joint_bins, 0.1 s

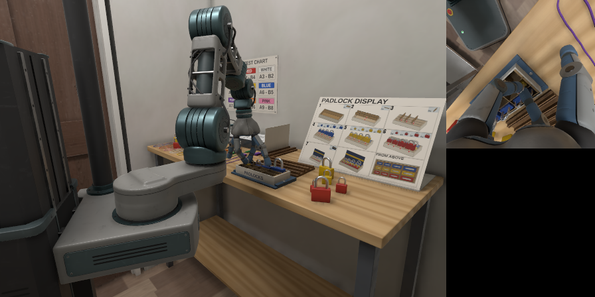R joints -22 -31 9 122 6 51 25, 420 293 873, 3 -7 -100, 92 40 0, 0, tips 0 -8 157, 104 0 153, 0 7 157, -104 0 152. Torso joints 530. Base. Camera 90 -571 1146, 26 94 -24, 96 -27 -4

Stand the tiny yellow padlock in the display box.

128 128 128 128 128 128 128 1 128 126 128 128 128 128 128 130 128 128 128 128 128 128 128 128
